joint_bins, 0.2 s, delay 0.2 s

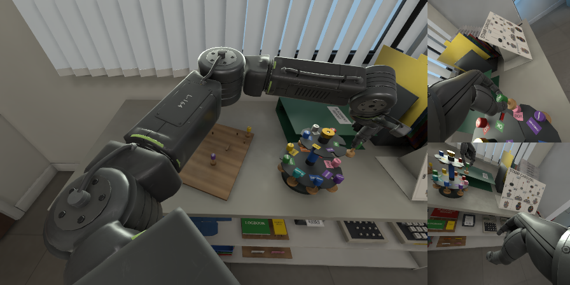R joints 82 93 -76 126 94 -55 24, 423 -301 203, -7 26 -96, 97 25 0, 26, tips 13 13 104, 13 66 106, 5 37 62, -8 34 56, -18 33 50. L joints 101 27 -97 84 72 -62 49, 632 62 208, 0 0 -100, -97 25 0, 4, tips 13 -28 104, 13 -54 105, 6 -37 56, -8 -35 50, -18 -34 46. Torso joints 641. Base. Head 49 45. Camera 107 60 554, 46 54 -70, 76 -65 0

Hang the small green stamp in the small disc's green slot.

128 128 128 128 128 128 128 80 128 128 128 128 128 128 128 128 128 128 128 128 128 128 128 128 136 127 140 122 130 134 0 128 128 128 128 128 128 128 128 128 128 128 128 128 128 128 128 128 128 128 128 128
